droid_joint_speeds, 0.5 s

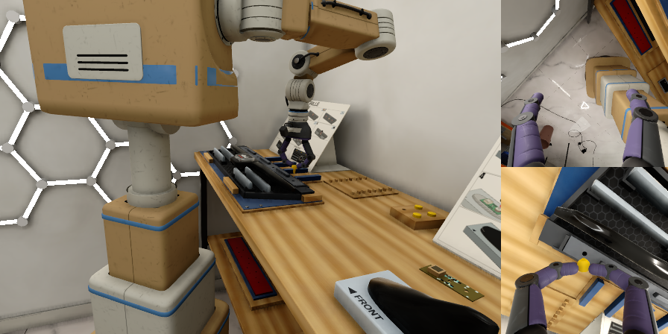R joints 89 52 -111 124 -72 -13 92, 285 -317 80, 0 -1 -100, 37 93 -1, 13, tips 0 -17 130, 0 13 130. L joints 112 39 -115 142 -70 2 -81, 256 257 171, 0 0 -100, 0 -100 0, 126, tips 0 75 146, 0 -74 147. Torso joints 613. Base. Camera -586 -478 328, 91 32 -27, 34 -94 3

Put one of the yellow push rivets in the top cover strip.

[-0.05, -0.03, -0.01, -0.04, 0.04, -0.04, 0.01, 1.00, 0.000, 0.000, 0.000, 0.000, 0.000, 0.000, 0.00, 0.00, 0.00, 0.00, 0.00, 0.00, 0.00, 0.00, 0.000, 0.000, 0.000, 0.000, 0.000, 0.000, 0.000, 0.000, 0.000, 0.000]
